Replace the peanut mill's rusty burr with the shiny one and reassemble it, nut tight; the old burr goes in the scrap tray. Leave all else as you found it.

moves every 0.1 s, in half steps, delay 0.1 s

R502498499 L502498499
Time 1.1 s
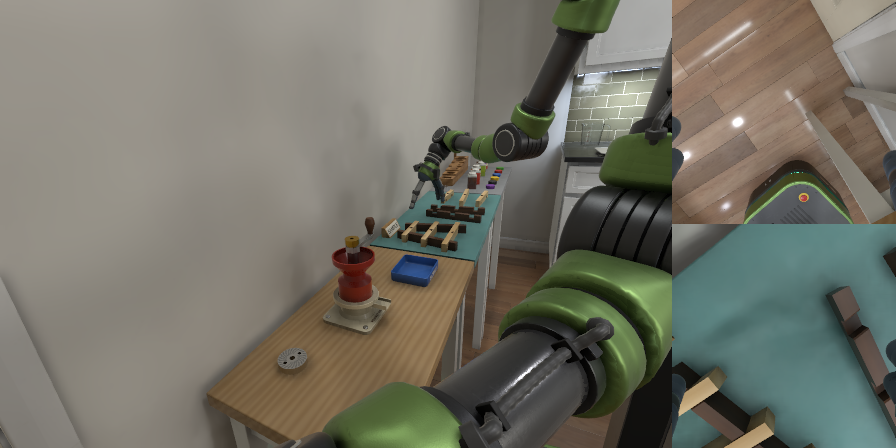C520 R579594555496600507587500550126t500425646i512574647m488574647e621533477 L479594281489599496463500593126t500575645i512426647m488426647e563535315

hold
Re500510500 Le500510500
Re500520500 L502498499e500520500
R502498499e500532500 Le500532500
Re500538500 Le500538500
Re498542501 Le497542499
Re499544503 Le497544499
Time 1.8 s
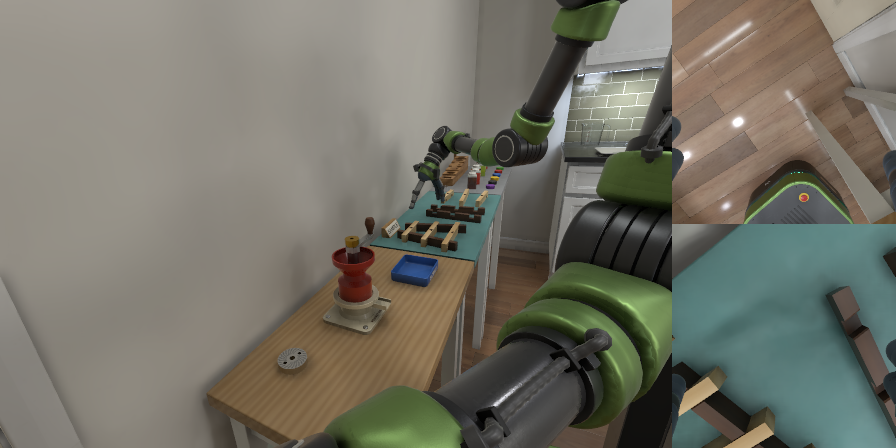C520 R579594555496600508587500550126t500425646i512574647m488574647e621538476 L479594281489599496463500593126t500575645i512426647m488426647e563539315

Re498544504 Le496544498
Re498540504 Le496540498
Re498532504 Le496532498
R502500499 L502500499
hold
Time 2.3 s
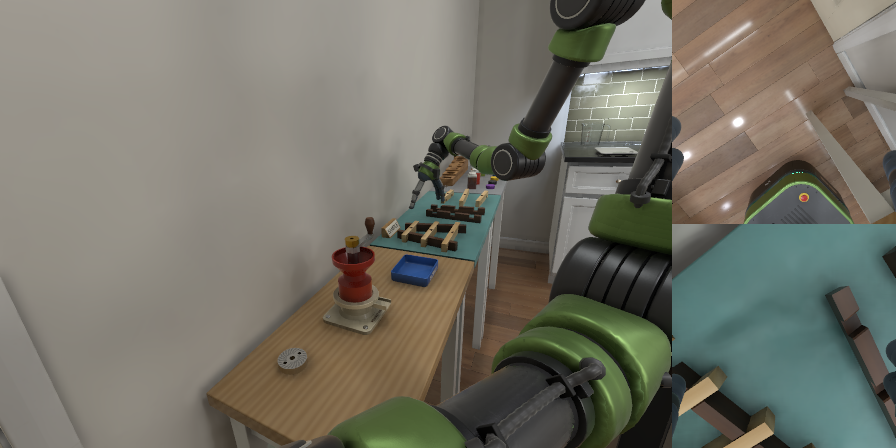C520 R579594555496600508587500550126t500425646i512574647m488574647e621547477 L479594281489599495463500593126t500575645i512426647m488426647e563548315

hold
hold
R489490479507494507500 L501494525502504499500
R474480455512488516500 L500486554503508498500
R457468423519480523500 L499476590505512497500
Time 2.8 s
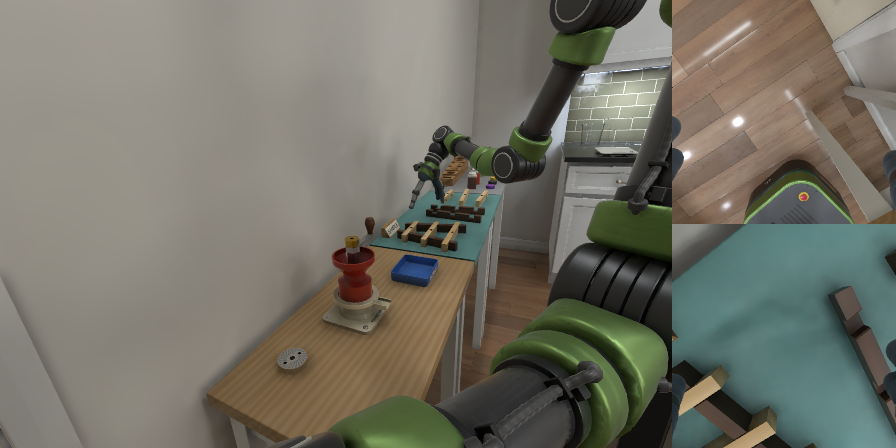C520 R578593554494599509586501551126t500425646i512574647m488574647e621548476 L479594282489599496464500593126t500575645i512426647m488426647e563549315

R446462402522474529500 L500468610505516497500
R443460385523472530500 L501460627505516497500
R443462378522470529500 L504454632505516497500
R447466375520468528500 L508452631505514497500
R448470374519466526500 L513448631503512498500
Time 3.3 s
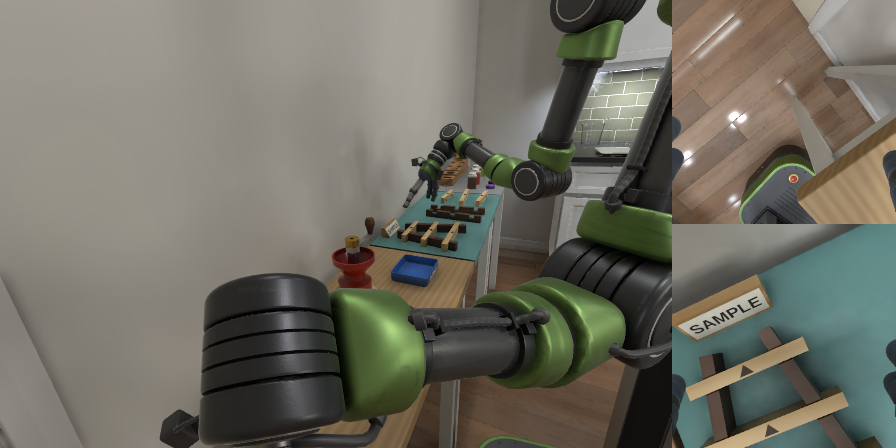C520 R566585532471593522574507567126t500425646i512574647m488574647e625554456 L479586307492600500475498597126t500575645i512426647m488426647e565551322

R450474373516464526500 L516444629502510499500
R451478371515464524500 L518440628500508500500t500496500i500504500m500504500
R452484370512462523500 L519438627t500488500i500512500m500512500
R452488370511462521500 L521438626501504502500t500488500i500512500m500512500
R455492370511460521500 L521438626t500489500i500511500m500511500
